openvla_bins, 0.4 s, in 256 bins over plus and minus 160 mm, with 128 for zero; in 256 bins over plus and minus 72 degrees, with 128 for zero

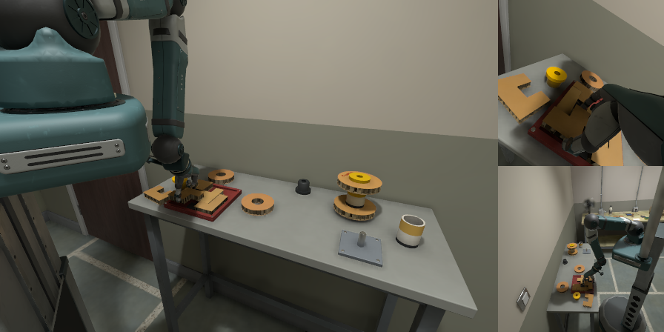R -213 91 797, -18 87 46, 42 -35 84, 43, tips 15 7 124, 15 88 125, 6 43 68. Base. Camera 439, -1 -92 -38

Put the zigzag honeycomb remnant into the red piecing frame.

128 134 131 128 128 128 76 128 128 128 128 128 128 128 128 128 128 128 128
